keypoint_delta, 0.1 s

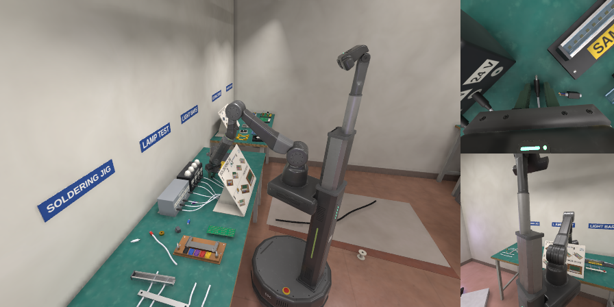R -144 872 1428, -17 96 22, 79 0 61, 26. Base. Camera 1666, 0 43 90, 100 1 0

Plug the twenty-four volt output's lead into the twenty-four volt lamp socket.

R500501500520500516479500484 B500500500
